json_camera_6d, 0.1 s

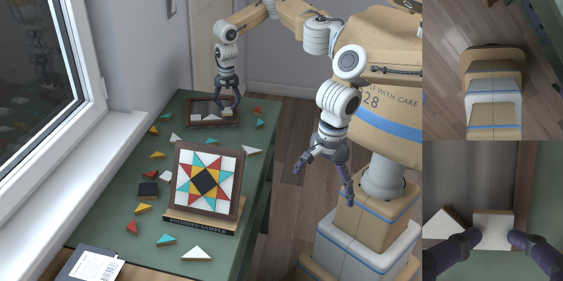R 62 -132 1566, 3 80 60, 100 -6 2, 23, tips 0 -18 146, 0 22 147. L 262 104 940, 3 80 60, -66 -43 61, 126, tips 0 75 146, 0 -74 147. Base. Camera 1730, -3 -80 -60
{"right": {"position": [0.062, -0.132, 1.566], "rotation": [-0.051, -0.601, 0.798, 0.998, -0.056, 0.022], "gripper": 0.023, "thumb": [0.000, -0.018, 0.146], "index": [0.000, 0.022, 0.147]}, "left": {"position": [0.262, 0.104, 0.940], "rotation": [-0.747, 0.418, -0.516, -0.664, -0.434, 0.609], "gripper": 0.126, "thumb": [0.000, 0.075, 0.146], "index": [0.000, -0.074, 0.147]}, "base": [0.000, 0.000, 0.000]}

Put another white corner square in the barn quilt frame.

{"right": {"position": [0.061, -0.127, 1.571], "rotation": [-0.051, -0.601, 0.798, 0.998, -0.051, 0.025], "gripper": 0.009, "thumb": [0.000, -0.004, 0.140], "index": [0.000, 0.002, 0.139]}, "left": {"position": [0.262, 0.104, 0.940], "rotation": [-0.747, 0.418, -0.517, -0.664, -0.435, 0.608], "gripper": 0.126, "thumb": [0.000, 0.075, 0.146], "index": [0.000, -0.074, 0.147]}, "base": [0.000, 0.000, 0.000]}
